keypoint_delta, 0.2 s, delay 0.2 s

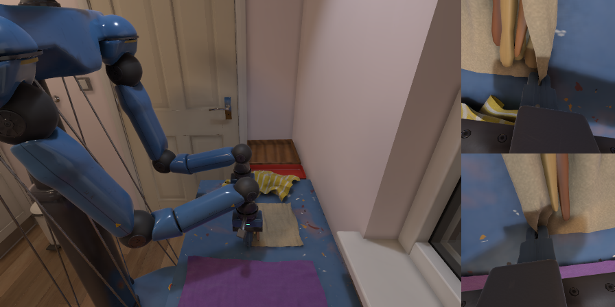R 27 665 573, 0 100 0, 100 0 -6, 2. L 22 661 785, 0 100 0, -100 0 5, 2. Base. Camera 1504, -2 48 87, 100 5 0

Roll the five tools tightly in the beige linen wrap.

R501494500496500500505500500 L504490500496499500505499499 B500500500
